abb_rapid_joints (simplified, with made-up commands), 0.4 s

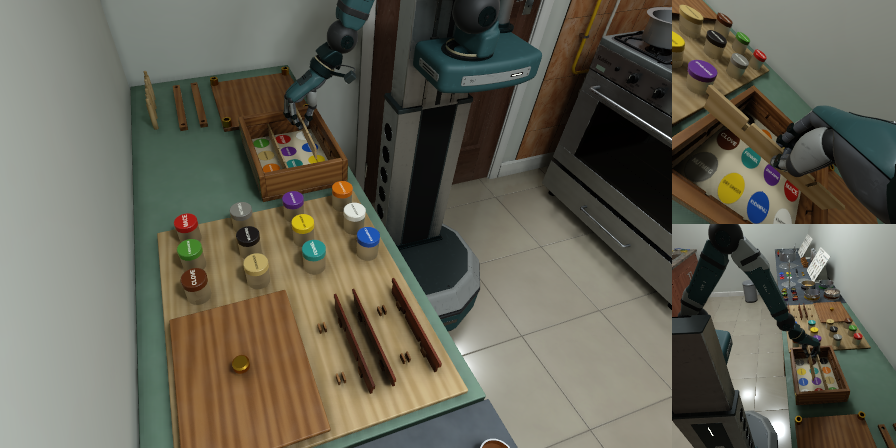R joints 90 27 130 -14 -1, 74 -472 138, 0 0 -100, 1 -100 0, 2, tips 15 39 124, 24 55 126, 6 55 125. Torso joints 750. Base. Camera 1085 -711 767, -68 23 -70, 31 95 1
MoveAbsJ [89.9,27.0,130.4,-14.3,-0.6], v10, fine, tool0;
g_MoveTo 1.6;
Set_thumb [14.9,38.8,124.4];
Set_index [23.5,55.5,125.5];
Set_middle [6.1,55.5,124.9];
Set_torso [750.4];
Set_base [0.0,0.0,0.0];

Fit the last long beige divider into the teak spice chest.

MoveAbsJ [89.7,27.0,130.4,-14.3,-0.5], v80, fine, tool0;
g_MoveTo 0.0;
Set_thumb [15.3,43.5,123.1];
Set_index [23.0,52.8,124.7];
Set_middle [6.0,53.6,124.1];
Set_base [-29.6,0.0,0.0];
